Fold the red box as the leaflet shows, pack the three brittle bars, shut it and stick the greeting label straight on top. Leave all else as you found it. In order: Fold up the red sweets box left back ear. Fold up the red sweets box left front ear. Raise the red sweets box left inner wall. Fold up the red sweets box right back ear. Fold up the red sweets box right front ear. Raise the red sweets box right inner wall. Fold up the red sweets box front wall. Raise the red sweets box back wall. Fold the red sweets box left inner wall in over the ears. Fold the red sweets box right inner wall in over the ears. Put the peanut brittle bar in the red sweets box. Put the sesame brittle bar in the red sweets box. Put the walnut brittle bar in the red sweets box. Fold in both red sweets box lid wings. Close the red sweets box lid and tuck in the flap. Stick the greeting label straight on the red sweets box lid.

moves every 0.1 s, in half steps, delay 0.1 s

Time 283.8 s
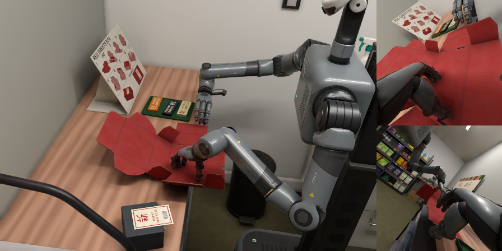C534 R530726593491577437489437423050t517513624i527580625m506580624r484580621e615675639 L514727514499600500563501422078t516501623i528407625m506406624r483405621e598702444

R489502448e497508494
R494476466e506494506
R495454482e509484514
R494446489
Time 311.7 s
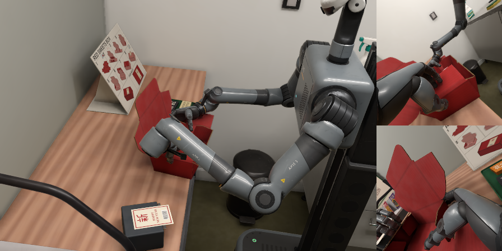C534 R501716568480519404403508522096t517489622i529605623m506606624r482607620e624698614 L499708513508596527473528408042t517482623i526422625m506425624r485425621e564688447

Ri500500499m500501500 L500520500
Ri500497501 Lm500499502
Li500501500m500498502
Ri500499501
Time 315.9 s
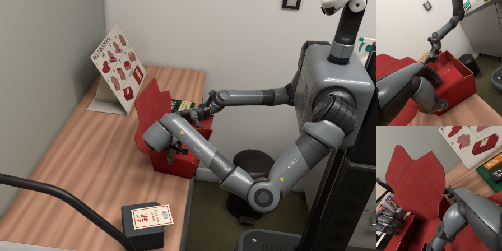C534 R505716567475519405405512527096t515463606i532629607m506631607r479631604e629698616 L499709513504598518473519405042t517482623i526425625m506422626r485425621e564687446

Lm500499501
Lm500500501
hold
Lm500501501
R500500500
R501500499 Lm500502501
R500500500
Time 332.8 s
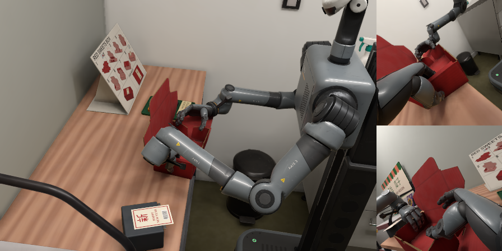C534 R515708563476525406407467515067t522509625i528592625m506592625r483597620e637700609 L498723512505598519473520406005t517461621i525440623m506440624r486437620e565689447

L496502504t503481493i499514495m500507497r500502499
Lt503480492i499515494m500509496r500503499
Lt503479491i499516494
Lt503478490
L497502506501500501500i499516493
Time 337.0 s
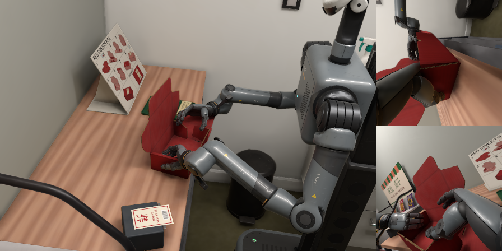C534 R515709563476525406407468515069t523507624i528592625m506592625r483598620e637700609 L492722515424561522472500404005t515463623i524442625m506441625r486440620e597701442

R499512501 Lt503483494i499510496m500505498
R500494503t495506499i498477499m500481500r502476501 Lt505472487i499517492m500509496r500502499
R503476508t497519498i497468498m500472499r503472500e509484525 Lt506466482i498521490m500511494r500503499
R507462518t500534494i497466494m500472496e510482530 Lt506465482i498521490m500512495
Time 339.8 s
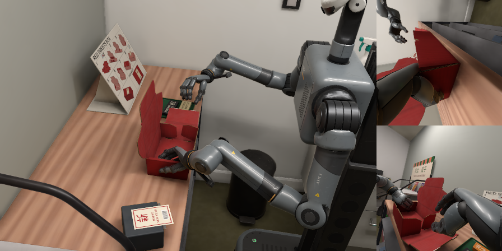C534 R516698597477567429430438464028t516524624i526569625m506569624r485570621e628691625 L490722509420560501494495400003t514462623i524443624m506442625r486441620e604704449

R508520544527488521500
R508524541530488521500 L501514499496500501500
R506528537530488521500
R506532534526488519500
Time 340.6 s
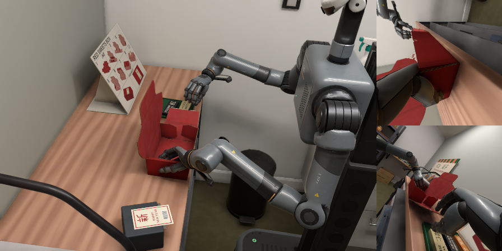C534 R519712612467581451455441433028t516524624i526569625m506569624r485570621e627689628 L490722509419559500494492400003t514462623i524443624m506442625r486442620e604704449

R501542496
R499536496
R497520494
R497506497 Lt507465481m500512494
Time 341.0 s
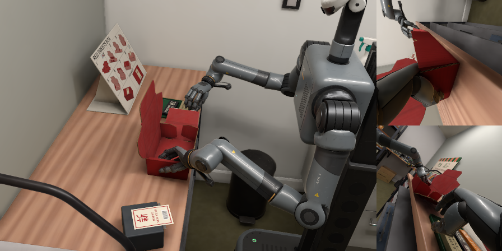C534 R520720612467581451455441433028t516524624i526569625m506569624r485570621e627691625 L490722509419559500494492400003t514462623i524443624m506442625r486442620e604704449

hold
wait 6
R500500500 L501508499t504481492i499511496m500506497r500501500
L501502499t499500500i500501500m500501500r500501500
Lt500501500i500499500m500499500r500499500
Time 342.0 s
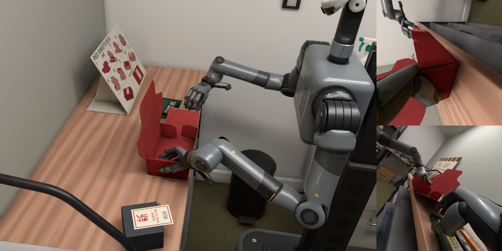C534 R519721612467581451455441433028t516524624i526569625m506569624r485570621e627691625 L491722509419559500494492401004t515463623i524443624m506442624r486442620e604704449

L499502499500500500500t500501500i500499500m500498500r500498500
L492502500506504500500t500501500i500498500m500498500r500497500
L484500502508510500500t500502500i500498500m500497500r500496500
R499500499 L480500500510512498500t501507500i501493500m500493500r499492501
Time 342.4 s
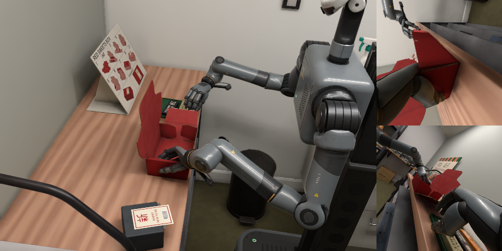C534 R519720612467581451455441433028t516524624i526569625m506569624r485570621e627691625 L490722509420560501493492401009t515465623i525440625m506440625r486440620e603704449

L480500500511512500500t502508500i501492499m500494500r499494501
Lt502507500i501493499m500497500r500497501
L497500500t501502500
L500502500500502500500t500499500
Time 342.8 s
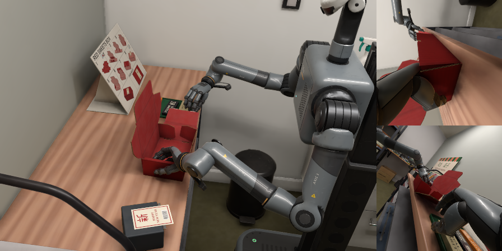C534 R519720611467581451455441433028t516524624i526569625m506569624r485570621e627691625 L487721510421560512485500401025t516474623i526431624m506434625r486433621e598702444

Lt501494499m500501499r500504500
Lt501490498i500504500m500503499
R500496500e502494507 Lt501486497i499508499m500504499
R500476500 L496504501498502493500t501486496i499509498m500504499
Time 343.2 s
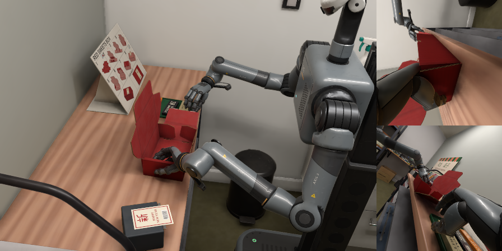C534 R519720612467581451455441433028t516524624i526569625m506569624r485570621e627691625 L487722510421560512484500401022t517471623i526430624m506435624r486436621e598702444

R500454500t501498500i500502500m500502500r500502500 L490506504498504484500m500504499r500501500
R500436500t501492500i501508500m500508500r499507500 L486508503498506482500t502492498i500504499r500502500e463494503
R499430499499500499500t500487500i501513500m500513500r499513500 L487510502497506483500m500504499
R499446501493504493500t500484500i502516500m500516500r499514500 L493510499500506489500t503491498i500505499m500505499
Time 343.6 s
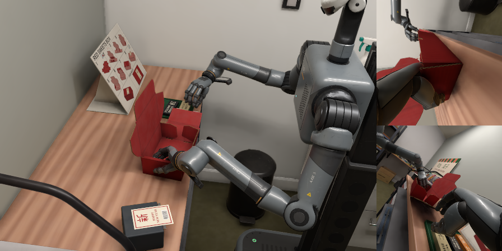C534 R519713612467581452455441433030t517523624i526570625m506570624r485571621e628689628 L485722510426566513483500402015t516466622i525434624m506436624r486437621e592701444

R496470501486508486500t500482500i502517500m500517500r499517500 L496508496t502490497i500505499
R494476500481512479500t500482500i502516500m500517500r499516500 L497508494503502497500t502489497i500505499
R493474499478514476500t500482498i501513500m500517500r499515500 L496506493501504499500r500503499
R489476492477514475500t500483496i502516497m500517498r498517498 L496506493501504499500
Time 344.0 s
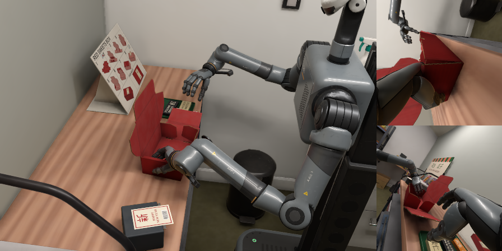C534 R519702612472579446445441441076t517500624i528593625m506593625r483593621e628687630 L485723510431570517479502402014t516466622i525435624m506437624r486438621e590700444

R483482483476516473500t500483493i502517493m500517495r498517495 L496506493504502499500
R478490479476516473500t500482492i502518490m500517491r499514494 L498506493504502499500i500506499m500506498
R477496478477514475500t500484490i502513491m500512492r499512493 L498506493
R477500475477514475500t500491493i501511492m500511492r499509494 L499508496496496499500
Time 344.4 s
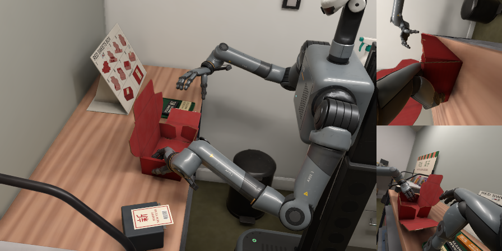C534 R517698609479574436430443457096t517482619i530611621m506612621r482611618e627687630 L484723510431570520476504403013t516465622i525434624m506437624r486439621e589699443

R477500475477516475500r499509494 L499508499490492502500
R477502475477516475500 L499508499493492502500
R477504478478516473500
R478504476477514472500e496496504
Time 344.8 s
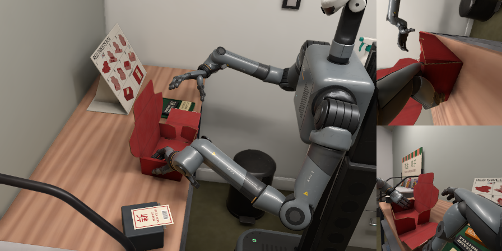C534 R512697603485564424414454478096t518481617i531624611m506626612r480624610e625687630 L484723509430570515480501402013t516466622i525435624m506437624r486439621e590700443

R477504475476514473500
R477504475477516475500t500498497
R478504476477516475500t500499498
R478506476477516475500
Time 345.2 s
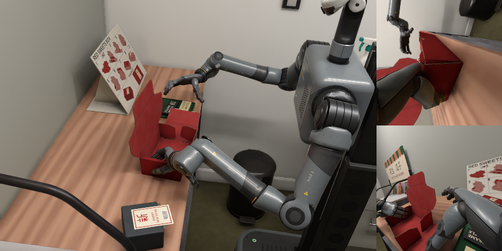C534 R508698598488553416405468493096t517470611i531625611m506626612r480625609e624687630 L484723509430570515480501402013t516466622i525435624m506437624r486439621e590700443

R477506475477516475500
R478504476477516475500
R480504475478514473500
R478506473477514472500
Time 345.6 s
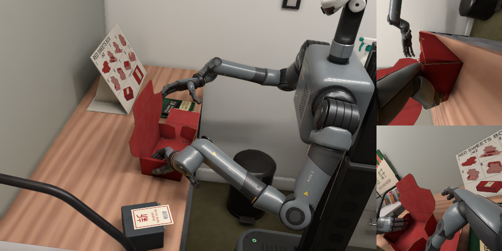C534 R502698592486538409401490511096t517469610i531625611m506626612r480625609e622687630 L484723509430570515480501402013t516466622i525435624m506437624r486439621e590700443

R478504476476516473500
R483504480477516475500
R488504486478514476500
R494502492487510485500
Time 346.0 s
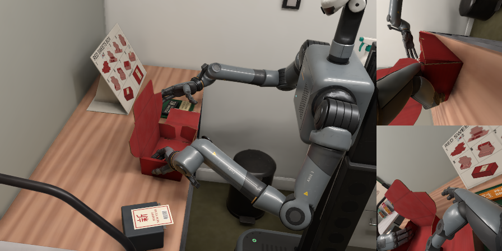C534 R498698587483526405403510520096t517469610i531625611m506626612r480625609e621687630 L484723509430570515480501402013t516466622i525435624m506437624r486439621e590700443

hold
hold
Lt503490497
R499502499 Lt504486496i500508498m500507498
R497508486 Lt505475490i499514495m500510496r500504499
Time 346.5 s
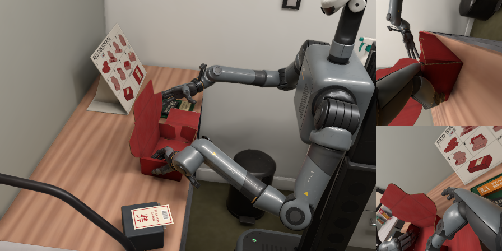C534 R497698586480520404405521524096t517469610i531625611m506626612r480625609e621687630 L484723509430570515480501402013t516466622i525435624m506437624r486439621e590700443

R495516473500502500500 Lt506469485i499518493m500512495r500505498
R492522462 Lt506468485i499518493m500513495r500505498
R492526453500502500500 Lr500505498
R492528451
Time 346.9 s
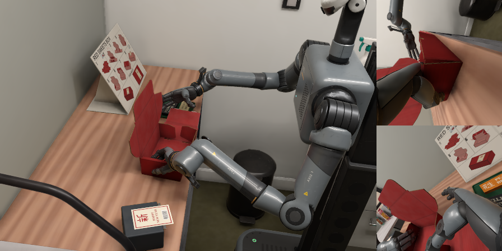C534 R497701582479520404405521525096t517469610i531625611m506626612r480625609e620689628 L484723509430570514480501402009t516464622i525437623m506439624r486440620e590700443

R495528451500502500500
R495528451
R495526451500502500500
R495520459500504500500
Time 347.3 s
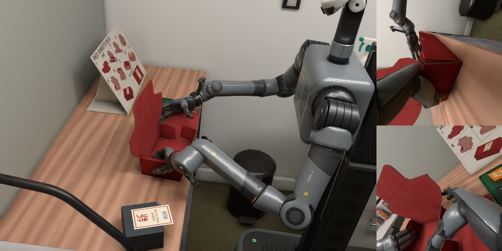C534 R496708570478520405406521526096t517469610i531625611m506626612r480625609e619692623 L484723509430570514480500402009t516463622i525438623m506439624r486440620e590700443

R498516470
R501518479502502507500
R505520486504500513500
R508522491504500515500
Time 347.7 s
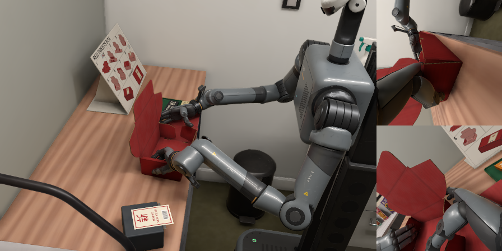C534 R495711563476520405406520528096t517469610i531625611m506626612r480625609e619696618 L484723509430570514480500402009t516463622i525438623m506439624r486440620e590700443

R510524496503500517500
R507516498e503492511 L499506499506500494500
Rt497499499 L499504499511500491500
Rt497498499 L497504497513500490500
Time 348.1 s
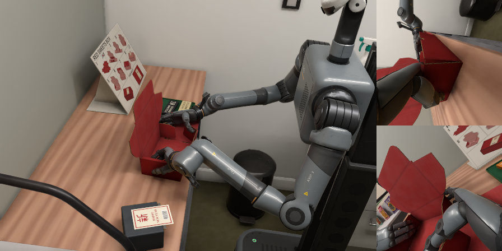C534 R497715561474520406404508528096t519470611i531625611m506626612r480625609e620695619 L484723509431571516480502402009t516463622i525438623m506439624r486440620e589699443

L497504497513500490500
R500504500500500503500t496498499 L497504497514500488500
L497504497515500490500
Rt496499499 L497504497515500490500
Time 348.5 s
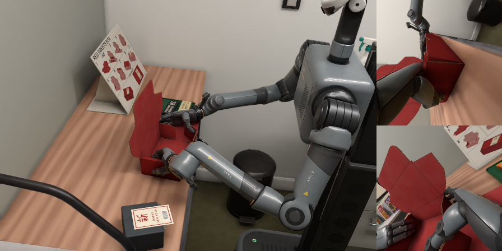C534 R497715561474520406404507528096t519468610i531625611m506626612r480625609e620695620 L484723509436573523480513403008t515463622i525439623m506438624r486438621e588699443

L497502497513500490500t509470485i499514494m500514493
Rt496500499
L497502497504498496500
hold
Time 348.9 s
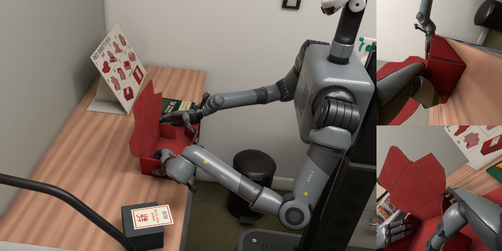C534 R497715562473520406404507528096t518467610i531625611m506626612r480625609e620695620 L484723509440575529480521404008t515463622i525439623m506438625r486437621e588699443

Rt496501500
hold
R500502497499500499500
R500492497500500489500
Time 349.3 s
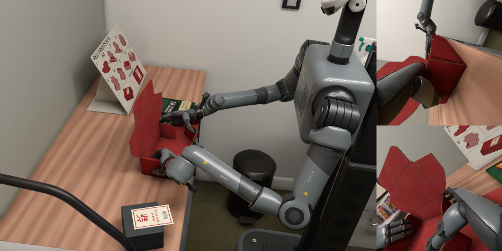C534 R497715562473520406404507529096t516468609i531625611m506626612r480625609e620695620 L484722509441575529480522404008t515463622i525439623m506438625r486436621e588699443

R497480497501500479500t498497497i500503497m500503497r500503497
R499482496507500479500t500494496i501505496m500505496r499505495
R503492491512502484500t500493495
R507500490513502490500t502495497i500502498r500503497
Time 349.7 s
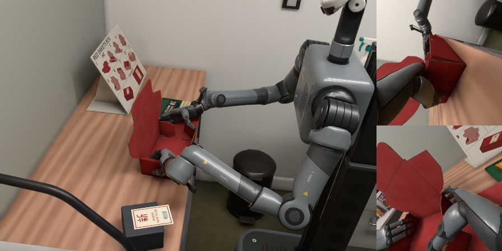C534 R497713561477526406406519529096t514467608i532628608m506629609r480628606e620696618 L484722508440575529480522404008t515463622i525439623m506438624r486437621e588699443

R510504490508500494500t502496497m500501499r500502498
R513504493504498499500t502497498
R511504494501498501500t502497498 L500504503t510469485i499512495r500508497
hold
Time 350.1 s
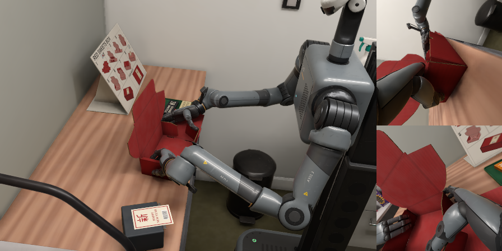C534 R499713559478534408407521530096t517463607i532629606m506631608r479631603e621697616 L484722508440575529480522404008t515464622i525440623m506438624r486437621e588699443

R503502500
hold
Rt500497497r500500501
Rt499497497 L499504501500498500500t510472487i499510497m500512494r500506498
L499504501496502504500t510478491i500506498m500510495r500505498
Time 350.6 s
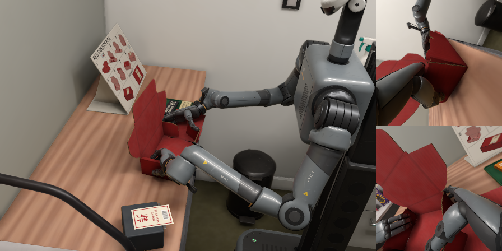C534 R500714559478534408407521530096t518463607i532629606m506631608r479632603e622697616 L484722508440575529480521404008t515464622i525440623m506438624r486437621e588699443

L499504501489504509500t509486495i500502499m500508496r500504499
Rr500499500 L499504501485506510500t507491498i501500500m500506497r500503499
Rt499499499 L499504501483506512500t505495499i501499501m500505498
L497504500483506512500t502496499i501499501
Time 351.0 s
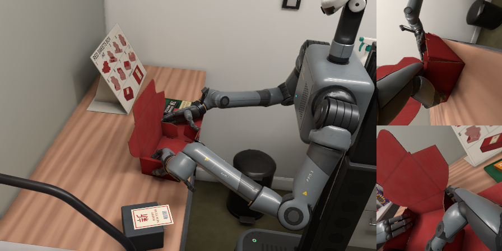C534 R500714559478533408407521530096t517463606i532630606m506631608r479631604e622697616 L484722509436573525474511404011t519465623i525437623m506438624r486438620e587698442

Rt499500500 L499504499486506512500t500497499m500504499
Rt501500500 L500502500490504507500t499498499m500503499r499500500
Rt501500500 L500502500t498498500r500498501
Lt498499500i501500500
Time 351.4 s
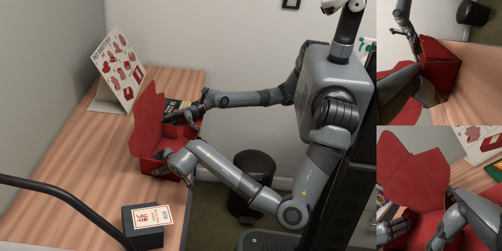C534 R500714559478533408407521530096t517463606i532630606m506631608r480631604e622697616 L484723509432571521470500404013t519466623i525435624m506438624r486439620e586697441

hold
hold
L499510499t500497499i500501500
L500518500t500492498i500504499m500504499r500501500
L500522500t501487496i500506498m500505498r500502500
